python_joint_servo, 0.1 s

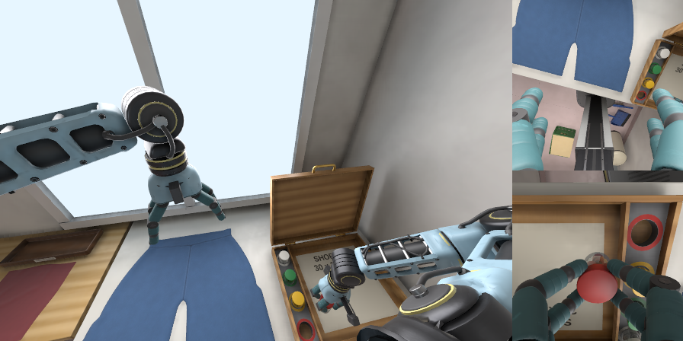R joints 14 93 -68 131 50 -50 -21, 232 -346 112, 0 0 -100, 26 97 0, 20, tips 19 -18 130, 19 18 130, -19 20 130, -19 -21 130. L joints 114 14 -88 89 -67 98 -12, 411 -15 492, 0 0 -100, 0 -100 0, 112, tips 19 66 131, 19 -66 131, -19 -66 131, -19 66 131. Torso joints 823. Base. Head -26 34. Camera 133 -41 782, 74 -36 -56, -43 -90 0
right.servo_j([0.245, 1.625, -1.190, 2.291, 0.868, -0.873, -0.364])
right.gripper.move(0.020)
right.move_thumb(0.019, -0.018, 0.130)
right.move_index(0.019, 0.018, 0.130)
right.move_middle(-0.019, 0.020, 0.130)
right.move_ring(-0.019, -0.021, 0.130)
left.servo_j([1.986, 0.241, -1.537, 1.561, -1.165, 1.703, -0.217])
left.gripper.move(0.112)
left.move_thumb(0.019, 0.066, 0.131)
left.move_index(0.019, -0.066, 0.131)
left.move_middle(-0.019, -0.066, 0.131)
left.move_ring(-0.019, 0.066, 0.131)
torso.move(0.823)
base.move(0.000, 0.000, 0.000)
head.move(-0.448, 0.597)

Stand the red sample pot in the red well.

right.servo_j([0.214, 1.571, -1.219, 2.383, 0.725, -0.951, -0.214])
right.gripper.move(0.005)
right.move_thumb(0.019, -0.013, 0.128)
right.move_index(0.019, 0.007, 0.127)
right.move_middle(-0.019, 0.005, 0.125)
right.move_ring(-0.019, -0.006, 0.125)
